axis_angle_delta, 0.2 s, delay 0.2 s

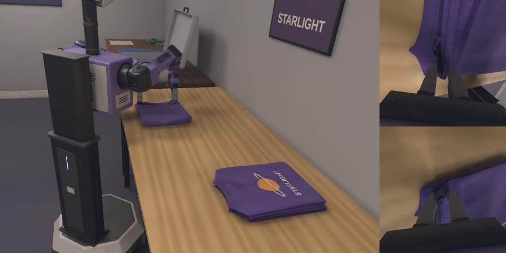R 567 -166 845, -32 -29 -90, -67 -61 43, 27. L 421 -2 845, -32 -28 -90, -67 -61 43, 26. Base. Camera -1027 -994 1494, 83 37 -42, 43 -90 6

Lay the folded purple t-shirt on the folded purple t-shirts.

right position: 1.4 1.2 0.3; rotation: 0.67 -0.74 0.00 8.3
left position: 1.4 1.3 0.3; rotation: 0.65 -0.76 0.00 8.2
